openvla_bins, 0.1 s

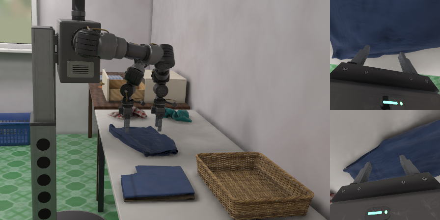R -37 92 2089, -6 97 24, 15 25 -96, 80. L -207 94 2042, -6 97 24, 17 25 -95, 81. Base. Camera 666, 6 -97 -24

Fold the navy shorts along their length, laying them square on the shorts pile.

128 130 129 128 128 128 185 128 130 129 128 128 128 187 128 128 128
